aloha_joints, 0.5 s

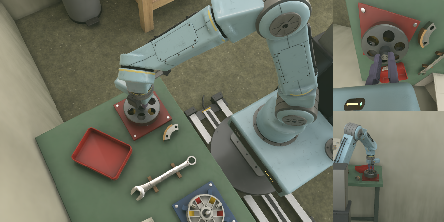R joints 46 22 21 106 -26 64 -64, 461 -230 905, 0 0 -100, -44 90 0, 16. Torso joints 380. Camera 590 115 1692, -20 -34 -92, -86 51 1
[0.805, 0.379, 0.366, 1.844, -0.459, 1.111, -1.124, 0.22, 0.380]

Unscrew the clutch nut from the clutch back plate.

[0.976, 0.405, 0.572, 1.847, -0.564, 1.123, -2.096, 0.00, 0.381]
